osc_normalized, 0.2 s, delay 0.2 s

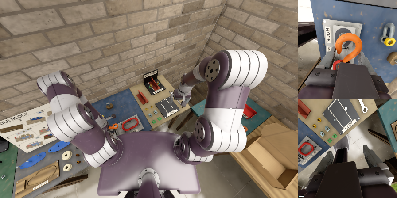R 357 -209 286, 0 0 -100, 0 -100 0, 94. L 230 309 109, -1 0 -100, 91 41 -1, 70. Base. Camera 11 -1 885, 53 -1 -85, -2 -100 0

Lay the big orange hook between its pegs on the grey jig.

[0.002, 0.002, 0.000, 0.000, 0.000, 0.000, -1.00, -0.011, -0.004, -0.068, -0.001, -0.001, 0.011, -0.28, 0.000, 0.000, 0.000]
